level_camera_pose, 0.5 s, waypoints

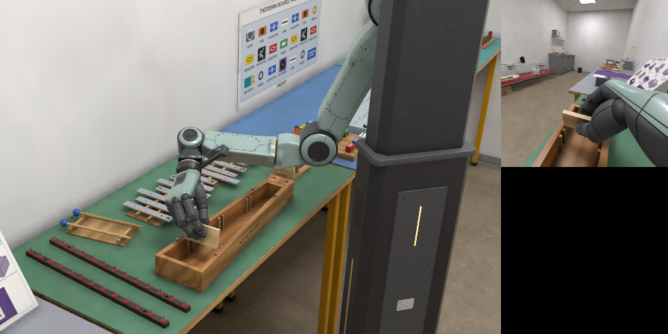R -100 894 1447, 37 81 -46, -48 -26 -84, 5, tips 20 44 149, 31 68 150, 8 68 149, -14 51 68. Base. Camera 994, 1 44 90, 100 -3 0
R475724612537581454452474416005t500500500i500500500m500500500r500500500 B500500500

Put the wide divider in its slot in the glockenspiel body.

R476725613537581454452475416000t500512496i499495499m500495497
